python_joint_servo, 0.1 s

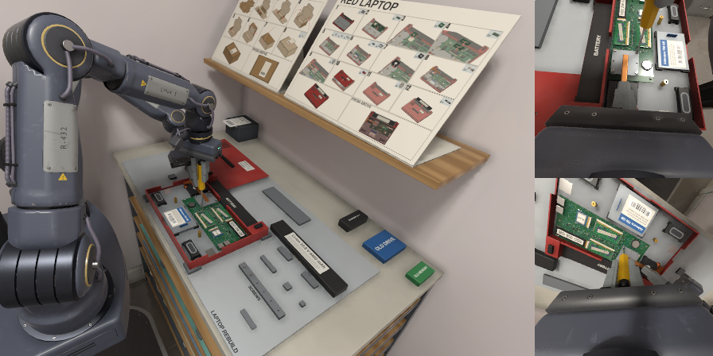R joints -69 49 -52 92 20 64 162, 423 22 141, 0 0 -100, -55 84 0, 16. L joints 41 45 42 106 -5 41 -93, 449 113 49, 0 -71 -70, -100 -1 0, 0. Torso joints 458. Base. Camera 134 -632 620, 53 64 -55, 81 -58 10
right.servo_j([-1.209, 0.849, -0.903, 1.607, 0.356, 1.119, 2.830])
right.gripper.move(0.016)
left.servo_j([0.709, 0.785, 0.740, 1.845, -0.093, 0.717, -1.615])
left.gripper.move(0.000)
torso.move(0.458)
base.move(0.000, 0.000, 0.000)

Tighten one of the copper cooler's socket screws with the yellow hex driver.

right.servo_j([-1.140, 0.793, -0.783, 1.599, 0.247, 1.106, 2.443])
right.gripper.move(0.000)
left.servo_j([0.705, 0.790, 0.735, 1.846, -0.097, 0.709, -1.614])
